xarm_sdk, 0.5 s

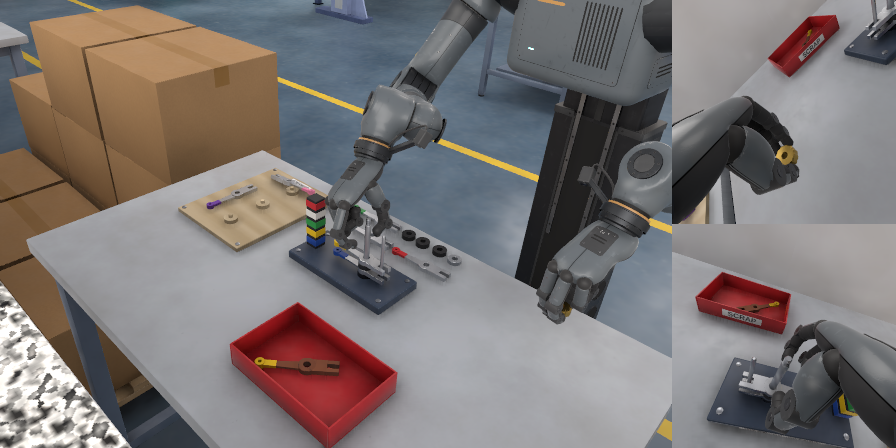R 605 -12 81, -3 32 -95, 99 -8 -6, 24, tips 18 18 109, 26 74 109, 6 44 67, -13 41 60. L 475 279 76, 1 0 -100, -100 4 -1, 21, tips 17 -27 123, 25 -65 125, 6 -64 124, -14 -42 56. Base. Camera 1130 562 619, -53 -65 -55, -78 62 2
right.set_servo_cartesian([605.2, -12.1, 81.0, -176.2, -18.2, 84.0])
right.set_gripper_position(216)
right.move_thumb(17.8, 18.0, 108.7)
right.move_index(26.4, 73.8, 109.3)
right.move_middle(5.6, 44.0, 67.0)
right.move_ring(-13.4, 41.5, 59.8)
left.set_servo_cartesian([475.3, 278.9, 75.7, -179.5, -0.2, -92.5])
left.set_gripper_position(188)
left.move_thumb(16.5, -26.8, 123.0)
left.move_index(25.2, -65.1, 124.6)
left.move_middle(5.6, -63.8, 124.3)
left.move_ring(-13.5, -42.4, 56.2)
base.move(0.0, 0.0, 0.0)

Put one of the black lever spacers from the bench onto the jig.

right.set_servo_cartesian([587.7, -17.7, 144.8, -176.2, -18.2, 84.0])
right.set_gripper_position(248)
right.move_thumb(16.9, 16.1, 108.1)
right.move_index(26.7, 76.9, 109.2)
right.move_middle(5.6, 43.5, 74.5)
right.move_ring(-13.3, 40.0, 66.2)
left.set_servo_cartesian([475.4, 278.8, 75.8, -179.5, -0.2, -92.5])
left.set_gripper_position(56)
left.move_thumb(17.6, -42.0, 118.9)
left.move_index(25.1, -56.9, 122.6)
left.move_middle(4.6, -55.1, 120.7)
left.move_ring(-13.4, -42.1, 56.5)
